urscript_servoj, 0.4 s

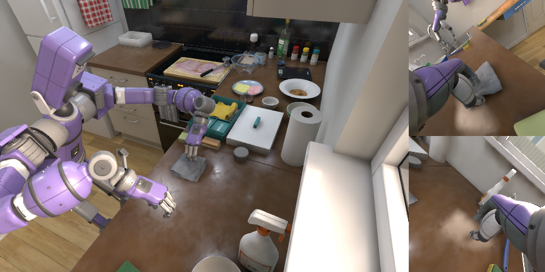R joints 141 56 -96 106 73 -68 49, 587 -211 133, 9 1 -100, 99 9 9, 28, tips 15 25 124, 21 69 125, 4 69 125, -13 69 121. L joints 105 36 -61 72 112 -82 -63, 572 108 37, 1 -15 -99, 9 98 -15, 39, tips 15 -20 124, 21 -74 126, 4 -74 126, -12 -74 121. Torso joints 370. Base. Camera 851 -534 754, -25 71 -66, 96 29 -5
servoj([2.4558, 0.9851, -1.6782, 1.8548, 1.2670, -1.1802, 0.8612]) # right
rq_move(180) # right
set_thumb([0.015, 0.025, 0.124]) # right
set_index([0.021, 0.069, 0.125]) # right
set_middle([0.004, 0.069, 0.125]) # right
set_ring([-0.013, 0.069, 0.121]) # right
servoj([1.8323, 0.6316, -1.0639, 1.2559, 1.9497, -1.4326, -1.0976]) # left
rq_move(152) # left
set_thumb([0.015, -0.020, 0.124]) # left
set_index([0.021, -0.074, 0.126]) # left
set_middle([0.004, -0.074, 0.126]) # left
set_ring([-0.012, -0.074, 0.121]) # left
set_torso([0.370])
set_base([0.000, 0.000, 0.0000])

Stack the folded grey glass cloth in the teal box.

rq_move(179) # right
servoj([1.7899, 0.6292, -1.0559, 1.2528, 1.9506, -1.4078, -1.1247]) # left
rq_move(151) # left
set_thumb([0.015, -0.019, 0.124]) # left
